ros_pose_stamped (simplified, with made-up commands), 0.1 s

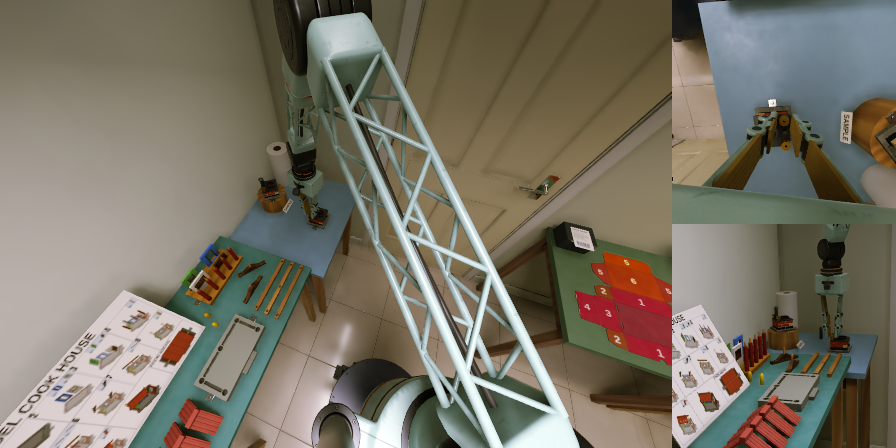R 629 582 88, 0 0 -100, 20 98 0, 27. Camera 47 235 944, 53 20 -82, 35 -94 0
pose: {position: {x: 0.6289, y: 0.5817, z: 0.0879}, orientation: {x: -0.102, y: -0.995, z: 0.001, w: 0.000}}
gripper: {position: 0.0268}

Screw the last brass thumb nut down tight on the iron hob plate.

pose: {position: {x: 0.6290, y: 0.5819, z: 0.0878}, orientation: {x: 0.068, y: -0.998, z: 0.001, w: 0.000}}
